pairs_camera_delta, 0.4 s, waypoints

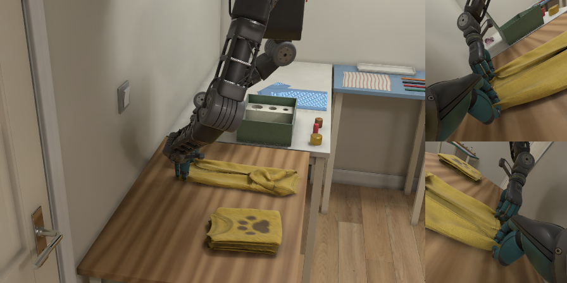R -73 69 2027, -6 93 36, -40 31 -86, 1, tips 17 46 118, 21 60 123, 4 64 123, -13 66 122. L -100 128 1901, -1 85 52, -3 52 -85, 4, tips 17 -43 119, 21 -60 123, 4 -65 124, -12 -65 122. Base. Camera 965, 2 -90 -44

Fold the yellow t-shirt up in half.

R: position x=-1 y=+4 z=-2 grip=-1 thumb thumb_x=+2 thumb_y=+15 thumb_z=-6 index index_x=-1 index_y=-12 index_z=-4 middle middle_x=+0 middle_y=-8 middle_z=-2 ring ring_x=+0 ring_y=-6 ring_z=+0 | L: position x=+0 y=+1 z=+3 rotation rx=-0.1 ry=+0.0 rz=+0.0 grip=-4 thumb thumb_x=+1 thumb_y=-11 thumb_z=-4 index index_x=-1 index_y=+11 index_z=-3 middle middle_x=+0 middle_y=+7 middle_z=-1 ring ring_x=+0 ring_y=+5 ring_z=+0
